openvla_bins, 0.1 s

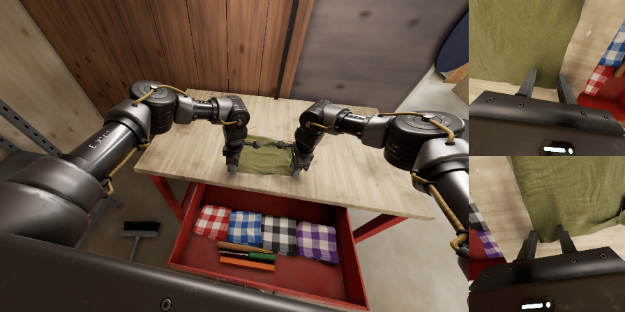R 254 60 761, 0 64 77, 6 -77 64, 40. L 0 44 774, 0 63 77, -18 76 -62, 40. Base. Camera 1458, 0 -64 -77

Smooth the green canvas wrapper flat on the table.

128 128 128 128 128 128 93 128 128 128 128 128 128 93 128 128 128
